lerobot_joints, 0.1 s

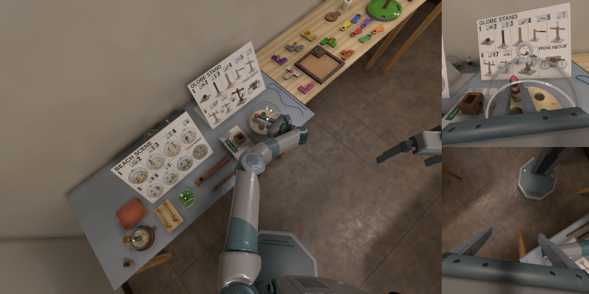R joints 120 48 -89 112 -63 104 -113, 498 -251 1227, 0 0 -100, 0 100 0, 128. L joints 74 2 -106 53 23 -97 -62, 833 186 879, 55 75 -37, 81 -59 0, 22. Torso joints 726. Base. Camera 259 242 1898, 36 11 -93, 8 -99 -9
{"right_j1.pos": 119.6, "right_j2.pos": 48.1, "right_j3.pos": -88.8, "right_j4.pos": 111.8, "right_j5.pos": -62.7, "right_j6.pos": 103.6, "right_j7.pos": -112.8, "right_grip.pos": 100, "left_j1.pos": 73.6, "left_j2.pos": 2.0, "left_j3.pos": -106.3, "left_j4.pos": 52.9, "left_j5.pos": 23.2, "left_j6.pos": -96.9, "left_j7.pos": -61.5, "left_grip.pos": 17, "t1.pos": 725.8, "forward.pos": 0.0, "left.pos": 0.0, "turn_left.pos": 0.0}

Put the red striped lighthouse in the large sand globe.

{"right_j1.pos": 119.6, "right_j2.pos": 48.1, "right_j3.pos": -88.8, "right_j4.pos": 111.8, "right_j5.pos": -62.6, "right_j6.pos": 103.6, "right_j7.pos": -112.8, "right_grip.pos": 100, "left_j1.pos": 73.6, "left_j2.pos": 2.1, "left_j3.pos": -106.3, "left_j4.pos": 52.7, "left_j5.pos": 23.2, "left_j6.pos": -96.5, "left_j7.pos": -61.6, "left_grip.pos": 10, "t1.pos": 725.8, "forward.pos": -0.1, "left.pos": 0.0, "turn_left.pos": 0.0}
